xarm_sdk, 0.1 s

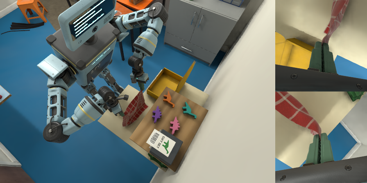R 443 -185 1005, 37 1 -93, 81 -50 32, 2. L 438 39 1002, 36 -17 -92, -93 -16 -33, 2. Base. Camera 742 -372 1936, -30 35 -89, 80 60 -3
right.set_servo_cartesian([443.1, -184.6, 1004.9, 160.9, -11.1, 62.3])
right.set_gripper_position(17)
left.set_servo_cartesian([437.7, 38.7, 1001.9, -160.3, -12.6, -84.6])
left.set_gripper_position(14)
base.move(0.0, 0.0, 0.0)

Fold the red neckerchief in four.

right.set_servo_cartesian([419.1, -184.0, 986.2, 164.1, -8.9, 63.2])
right.set_gripper_position(0)
left.set_servo_cartesian([414.7, 39.1, 984.2, -163.8, -11.8, -85.4])
left.set_gripper_position(19)
base.move(-0.1, 0.0, 0.0)
